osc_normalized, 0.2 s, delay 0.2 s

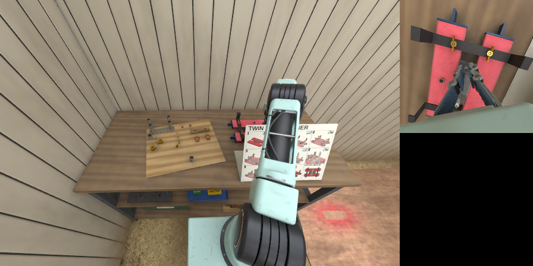R 641 -321 50, 5 -9 -99, -88 -48 0, 12. Base. Head -2 48. Camera -3 133 727, 66 -2 -75, -3 -100 0

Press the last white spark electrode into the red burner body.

[0.000, 0.000, 0.006, 0.000, 0.000, 0.000, 1.00, 0.000, 0.000, 0.000, 0.000, 0.000]
